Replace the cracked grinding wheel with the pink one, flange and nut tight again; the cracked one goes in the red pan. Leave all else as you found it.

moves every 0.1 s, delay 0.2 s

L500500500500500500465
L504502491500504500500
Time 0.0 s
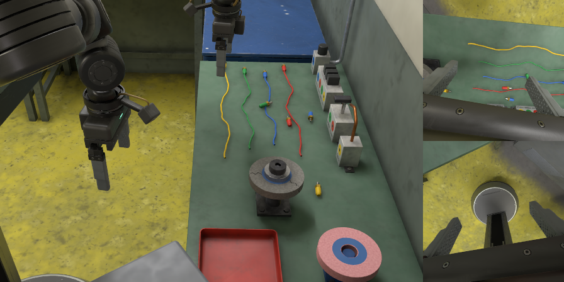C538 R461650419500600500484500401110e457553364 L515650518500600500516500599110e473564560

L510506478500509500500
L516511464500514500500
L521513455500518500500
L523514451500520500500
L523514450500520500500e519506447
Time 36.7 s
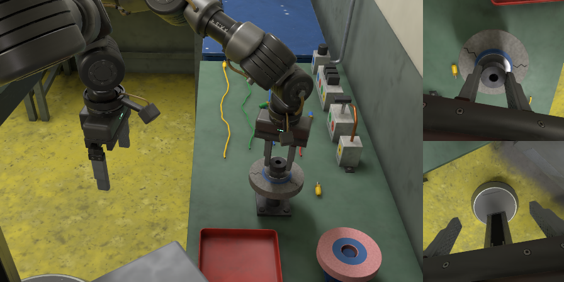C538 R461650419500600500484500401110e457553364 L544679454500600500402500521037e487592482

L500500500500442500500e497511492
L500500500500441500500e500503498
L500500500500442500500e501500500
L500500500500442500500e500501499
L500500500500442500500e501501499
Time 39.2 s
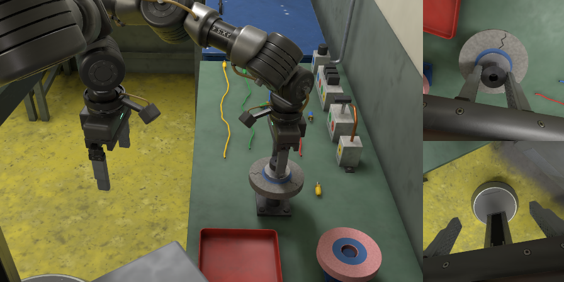C538 R462650419500600500484500401110e458553364 L544678454500600500484500599037e486599477

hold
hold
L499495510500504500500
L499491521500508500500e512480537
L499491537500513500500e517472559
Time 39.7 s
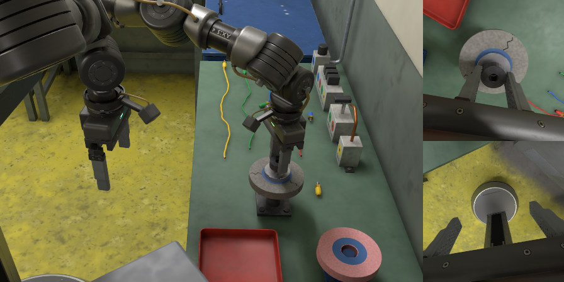C538 R462650419500600500484500401110e457553364 L544678454500600500472500596037e485600476

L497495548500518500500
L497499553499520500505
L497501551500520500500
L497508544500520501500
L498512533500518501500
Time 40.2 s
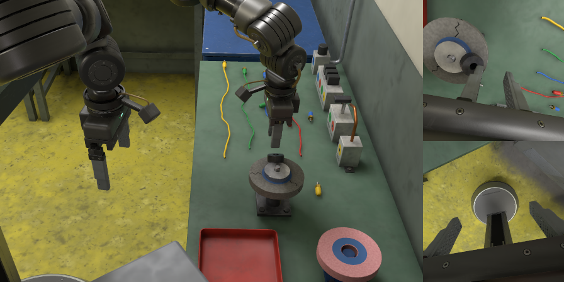C538 R461650419500600500484500401110e458553364 L543676475501600499499501600033e492590503

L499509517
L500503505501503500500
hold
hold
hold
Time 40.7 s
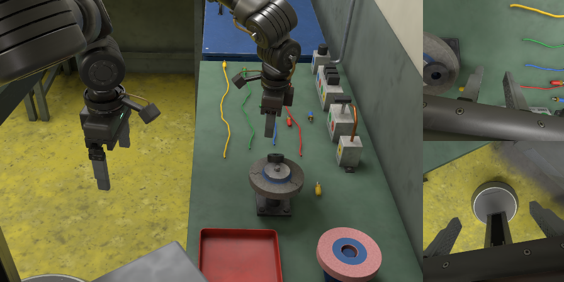C538 R462650419500600500484500401110e458553364 L543679487500600500519500598033e493590517

hold
L500499498498505499527
L501499495496511497500
L501498492495515496500
L501497491495517495500
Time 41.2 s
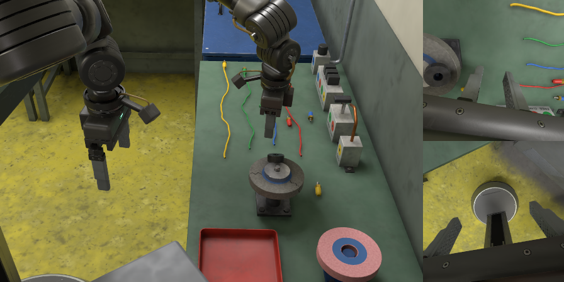C538 R462650419500600500484500401110e458553364 L543679486501600499524501597033e493589517

L501497491494518495500
L502498491494518495500
L501498491494518496500
L501498491494518496500
L501497491494518495500
